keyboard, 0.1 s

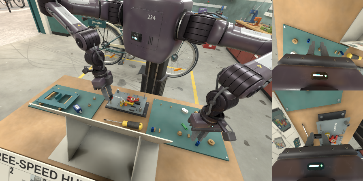R -106 450 520, 26 96 -8, 29 0 96, 27. L 280 452 299, 0 100 0, -100 0 -1, 18. Base. Camera 548, 5 61 79, 100 -8 0

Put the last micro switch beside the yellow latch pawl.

R> d13 f7 w2 q1 x5
